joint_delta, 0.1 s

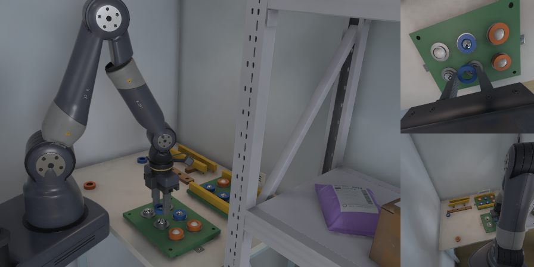R joints 38 29 122 1 28 -20, 288 -174 872, 1 0 -100, -31 -95 0, 40. Torso joints 515. Base. Camera -501 -753 1481, 81 47 -36, 52 -85 5

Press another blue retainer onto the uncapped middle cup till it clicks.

R530512507492481476461 B500500500
